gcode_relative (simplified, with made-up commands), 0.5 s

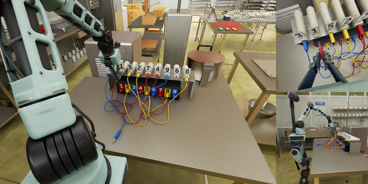R 597 60 1038, 35 -4 -94, -9 -100 1, 14. Base. Camera -110 -181 1465, 79 13 -60, 14 -99 -3

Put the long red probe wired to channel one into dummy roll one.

G91 G1 X7.3 Y-1.3 Z-5.4 A0.0 B0.0 C0.0 S0.0
